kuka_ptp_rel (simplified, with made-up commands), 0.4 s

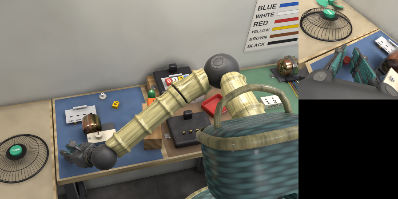R joints 99 5 65 111 25 57 100, 662 314 887, 65 51 -56, 62 -78 0, 20. Torso joints 618. Camera -138 248 1950, 66 -21 -72, -29 -96 1

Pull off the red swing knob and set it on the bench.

PTP_REL {A1 -0.18, A2 -0.05, A3 -0.05, A4 -0.07, A5 -0.26, A6 0.04, A7 0.10}
GRIP(44.2)
